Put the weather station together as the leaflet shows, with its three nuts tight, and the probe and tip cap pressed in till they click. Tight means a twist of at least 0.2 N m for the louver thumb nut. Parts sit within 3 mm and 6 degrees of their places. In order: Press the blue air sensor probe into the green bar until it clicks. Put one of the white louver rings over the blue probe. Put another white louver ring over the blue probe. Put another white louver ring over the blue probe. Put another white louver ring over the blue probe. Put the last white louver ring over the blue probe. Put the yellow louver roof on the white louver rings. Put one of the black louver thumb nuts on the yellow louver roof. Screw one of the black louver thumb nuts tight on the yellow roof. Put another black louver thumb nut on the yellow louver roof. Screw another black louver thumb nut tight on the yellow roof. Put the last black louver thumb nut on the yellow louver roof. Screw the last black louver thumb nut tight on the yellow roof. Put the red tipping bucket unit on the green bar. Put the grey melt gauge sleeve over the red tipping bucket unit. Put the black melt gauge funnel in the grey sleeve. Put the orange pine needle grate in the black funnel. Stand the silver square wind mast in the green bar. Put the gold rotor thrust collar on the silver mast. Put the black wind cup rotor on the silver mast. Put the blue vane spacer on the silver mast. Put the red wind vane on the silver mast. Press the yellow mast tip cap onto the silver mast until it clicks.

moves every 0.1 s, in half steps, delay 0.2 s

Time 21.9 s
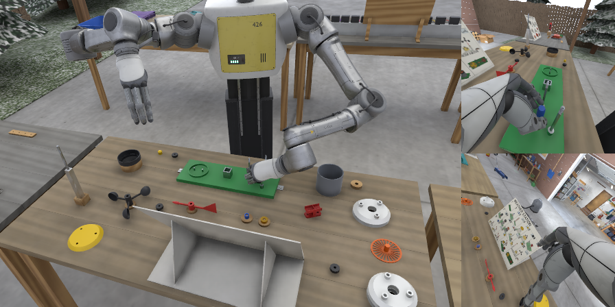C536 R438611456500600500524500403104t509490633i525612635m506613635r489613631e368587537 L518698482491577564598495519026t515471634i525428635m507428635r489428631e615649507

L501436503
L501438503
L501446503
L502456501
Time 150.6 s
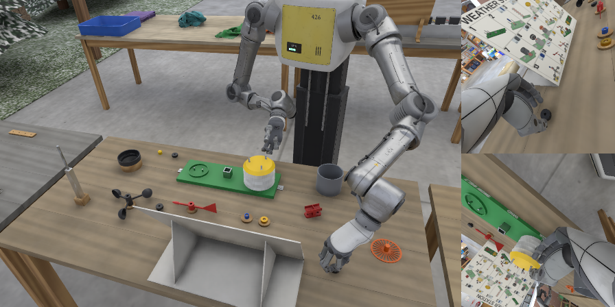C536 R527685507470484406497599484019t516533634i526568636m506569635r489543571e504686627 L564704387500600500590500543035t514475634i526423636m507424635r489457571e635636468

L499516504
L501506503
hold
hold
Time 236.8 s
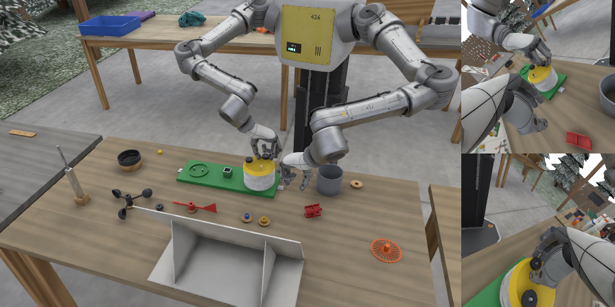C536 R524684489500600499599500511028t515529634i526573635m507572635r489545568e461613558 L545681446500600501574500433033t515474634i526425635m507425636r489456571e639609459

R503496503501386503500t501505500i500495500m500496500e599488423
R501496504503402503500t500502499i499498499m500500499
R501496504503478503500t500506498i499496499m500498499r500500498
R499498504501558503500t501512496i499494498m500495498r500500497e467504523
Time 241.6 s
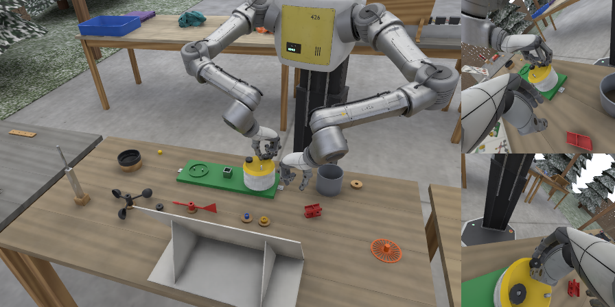C536 R525684488499600501596501526018t516534634i526569635m507568635r489543566e465611554 L545681446500600501574500433033t515474634i526425635m507425636r489456571e639609459

R501498504497598497500t500515495r500501497e461524563
R504498506497594497500t500514496r500501498e481592572
R504498506497598497500t500514496r500501499e508640572
R503498503496608499500t500515495i499494498r500502499
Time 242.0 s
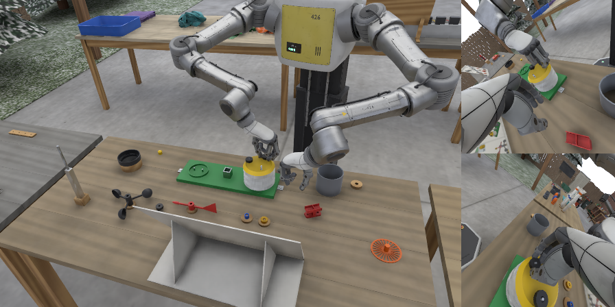C536 R524684489499600501588502452017t516534634i526568635m507567634r489545562e453611568 L545681446500600501574501433033t515474634i526425635m507425636r489456571e639609459

R503498503497612501500t500515495
R504498501497614501500t500514495
R504498499497614501500t500507498i500497499m500498499r500499500
R504498499497614503500t500500501i500500501m500501500
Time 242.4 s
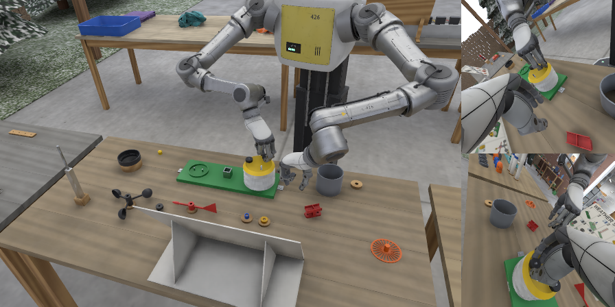C536 R524684489500600501532501405018t516534634i526568635m507567634r489547560e458638579 L544681446500600501574500433033t515474634i526425635m507425636r489456571e639609459

R504496501499586504500t500501500i500501500
R504496501499542504500t500501500i500502500
Rt500500499i500502500m500501500
R499498504499502502500t500499499i500503500m500501500
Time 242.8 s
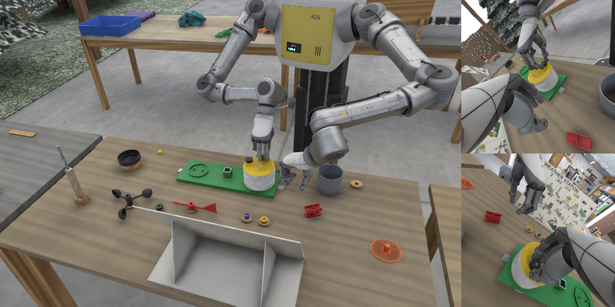C536 R525684489501600500459500409021t515531635i526568635m507568635r489546560e475654575 L545681446500600501574501433033t515474634i526425635m507425636r489456571e639609459

Rt500498499m500503500
R499498502
R500498500500470500500t500499500i500501500r500500501
R499498502500426500500m500501500r500499505e431452526
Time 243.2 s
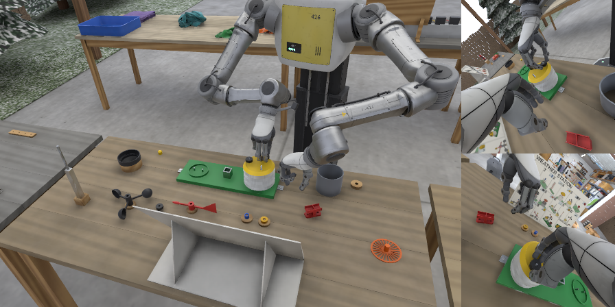C536 R525684489500600500454500411024t515530634i526571635m507570635r489546560e477655574 L545681446500600501574500433033t515474634i526425635m507425636r489456571e639609459

R496498505500398500500i500501500m500501500r500498508
R496498505501388498500
R499498504501386496500r500499504
R499496502499386496500t500499501i500501501m500501501r500499504
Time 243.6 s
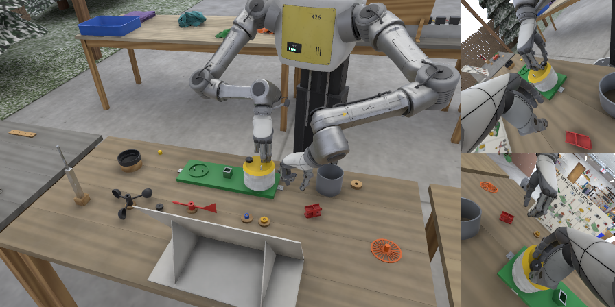C536 R525684489499600500496500400027t515528634i526572635m507572635r489545565e466647578 L545681446500600501574501433033t515474634i526425635m507425636r489456571e639609459

R497496501499390496500t500502501i500498501m500497501
R495496503501396496500t501504500i500501500m500496500
R497496501501416496500t501506500m500494500
R499494502499456496500t501505500m500495500
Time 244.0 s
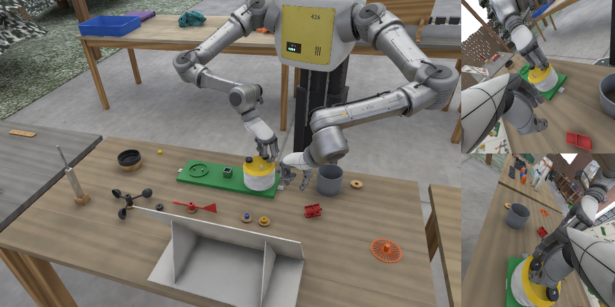C536 R525684489498600500570501429028t515528634i526573636m507572636r489543571e453625575 L545681446500600501574500433033t515474634i526425635m507425636r489456571e639609459

R501494503t500499500m500498500
R501496504t501512496i499494499m500496498r500501499
R501498504500518500500t502523492i499489497m499491495r500500497
R501500504502556501500t502518494i499493498m499493496e493544534
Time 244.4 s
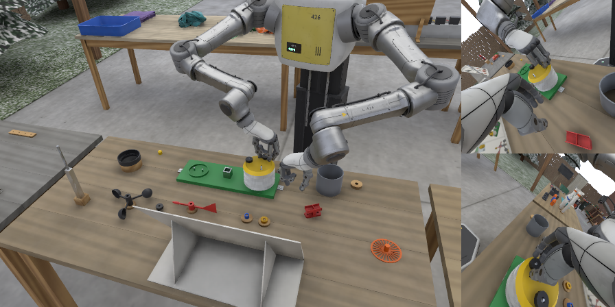C536 R525684489500600500592500460023t515531635i526573635m507567636r489543571e454615568 L545681446500600501574501433033t515474634i526425635m507425636r489456571e639609459

R503498505500590500500t501519494i499494499m499491496r500500497
R503496503498606499500t502522492i499492498r500500497
R503496503498612499500t502525491i499490497m500490496r500500497
R504498501497614501500t503528489i498489496m500488495r500501497
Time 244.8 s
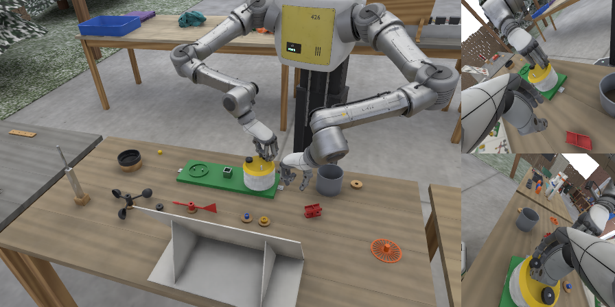C536 R524684489500600501572501431017t516534634i525569634m506566634r489543568e453623574 L545681446500600501574501433033t515474634i526425635m507425636r489456571e639609459

R504498499497614501500t503531487i498487496m500487494r500501497
R504496499497614501500t503532486r500501497
R504496499497602501500t503533486i498488496r500501497
R504496499499560504500t503533486
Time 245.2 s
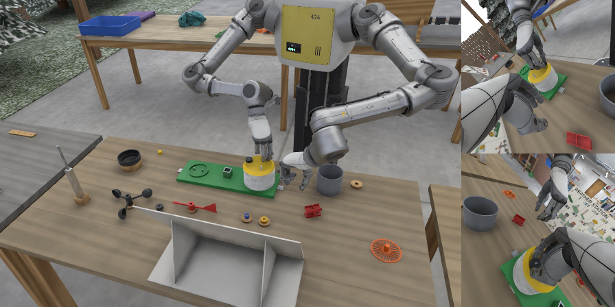C536 R524684489501600501500501400015t516534634i526568634m506564634r489544564e463645578 L545681446500600501574500433033t515474634i526425635m507425636r489456571e639609459

R503496499499522504500t503533486r500501498
R503496499499504502500t503532486r500502499
Rt503533486m500489495
Rt502522492i498492497m500492496r500501500
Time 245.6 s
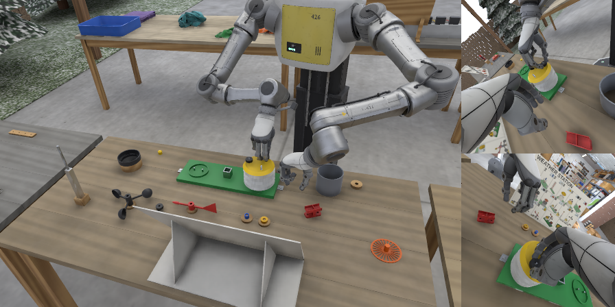C536 R525684489500600500454500411015t516534634i526567634m506564634r489545561e475654574 L545681446500600501574501433033t515474634i526425635m507425636r489456571e639610459

Rt500505498i500498499m500498499r500499500
Rt500499500i500501500m499500500
Rm500501500
Rt500501500i500501500
Rt500501500i500502500m500501500
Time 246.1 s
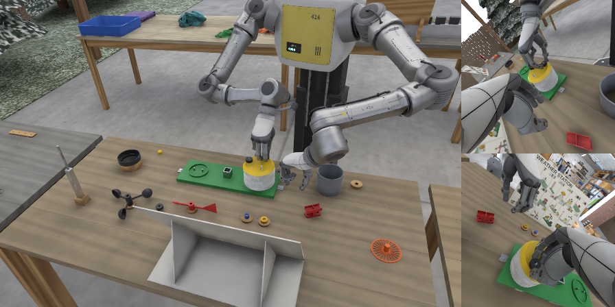C536 R525684489500600500454500411018t516532634i526568634m506565634r489546560e476654574 L545681446500600501574500433033t515474634i526425635m507425636r489456571e639610459

Rt500498499i500504500m500504499
Rt499495499i500506501m500508500r500498504
Rt499494500m501509501r500497507
Rt499497500m501505501r500498507
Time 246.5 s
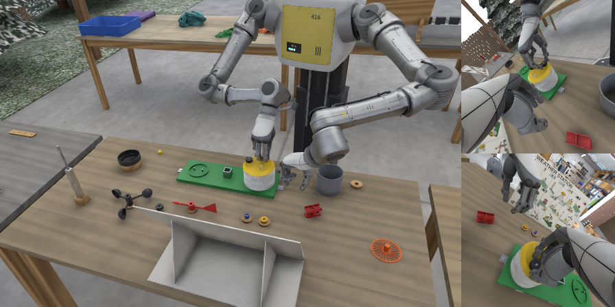C536 R525684489500600500454500411022t515530634i526571634m506567634r489546560e476654573 L545681446500600501574501433033t515474634i526425635m507425636r489456571e639609459

R499498504500486500500t500502501i500499501m501500501r500500507
R499498502500446500500t500505500i499499500m500498500e445462520
R497500501500408500500t500501500i500499500m500500501
R494498504501390498500t500501500i500499500m500499500
